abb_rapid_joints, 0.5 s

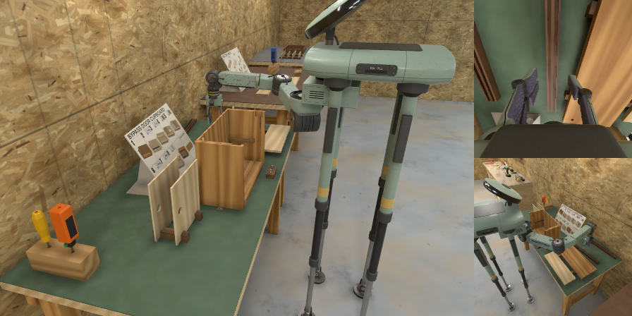R joints 65 99 -87 81 -82 95 -88, 764 -239 107, 0 -1 -100, -97 -25 0, 55. Torso joints 603. Base. Camera -9 1308 731, 35 -83 -45, -93 -38 -2
MoveAbsJ [64.6,98.7,-86.6,80.5,-82.2,94.8,-88.1], vmax, fine, tool0;
g_MoveTo 54.9;
Set_torso [602.8];
Set_base [0.0,0.0,0.0];

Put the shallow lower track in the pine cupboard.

MoveAbsJ [64.8,94.1,-90.3,80.6,-85.7,90.2,-88.4], vmax, fine, tool0;
Set_base [0.1,0.0,0.0];
